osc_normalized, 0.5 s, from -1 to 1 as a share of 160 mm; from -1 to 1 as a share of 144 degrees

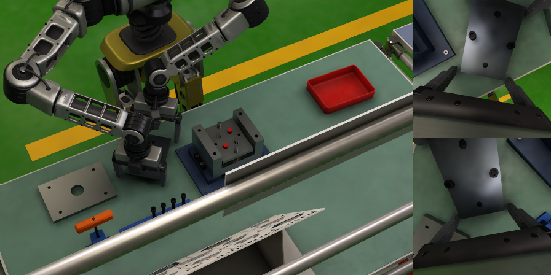R 426 -292 946, 0 0 -100, 72 69 0, 110. L 325 -186 947, 15 -16 -98, -72 -69 0, 110. Base. Camera 1295 -699 2374, -49 35 -80, 56 83 2

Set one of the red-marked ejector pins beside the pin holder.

[-0.001, -0.002, 0.464, 0.000, 0.000, 0.000, -1.00, 0.001, 0.005, 0.433, 0.001, 0.002, 0.008, -1.00, 0.000, 0.000, 0.000]
